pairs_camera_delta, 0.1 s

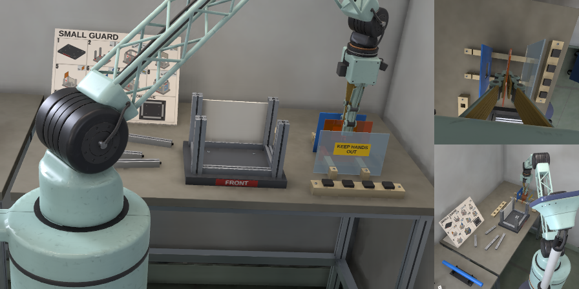R 398 -50 1926, -9 90 43, 9 44 -89, 3. Base. Camera 888, 9 -89 -44

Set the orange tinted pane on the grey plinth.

position x=+1 y=-16 z=-8 rotation rx=+0.2 ry=-0.1 rz=+0.0 grip=-3 | base forward=+0 left=+0 turn_left=+0.0
